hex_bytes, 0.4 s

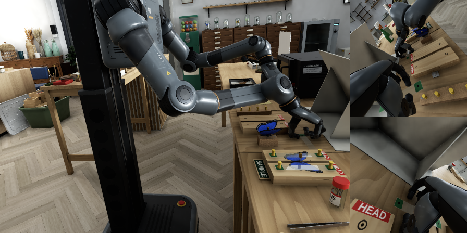R 425 396 731, 0 100 0, 95 0 -31, 19, tips 17 21 108, 26 70 109, 6 44 73, -13 40 65. L 395 301 996, 1 100 0, -21 0 98, 7, tips 17 -29 108, 25 -61 110, 6 -44 68, -13 -41 61. Base. Camera 395, -3 35 94, 100 8 0

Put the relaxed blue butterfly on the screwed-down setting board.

8018006ED800800800D368018277FA7FD7DD7F68007FF7EE8028007F4800800800800800800F6A800800800800800800800800800800800800800800800
